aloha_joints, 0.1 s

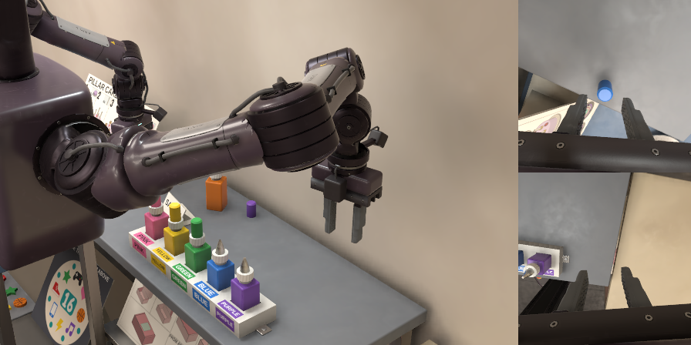R joints 133 56 -130 105 -81 21 119, 465 -320 248, 0 0 -100, 23 -97 0, 42. L joints 111 55 -145 78 -55 19 -136, 503 465 68, 0 0 -100, -93 -37 0, 44. Torso joints 805. Base. Camera -328 -1072 920, 56 69 -46, 78 -63 0
[1.941, 0.964, -2.533, 1.355, -0.961, 0.334, -2.365, 0.40, 2.325, 0.974, -2.277, 1.831, -1.420, 0.367, 2.075, 0.38, 0.805, 0.000, 0.000, 0.000]

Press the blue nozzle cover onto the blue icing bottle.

[1.942, 0.964, -2.532, 1.357, -0.961, 0.331, -2.361, 0.40, 2.325, 0.973, -2.277, 1.830, -1.420, 0.368, 2.074, 0.38, 0.805, 0.000, 0.000, 0.000]
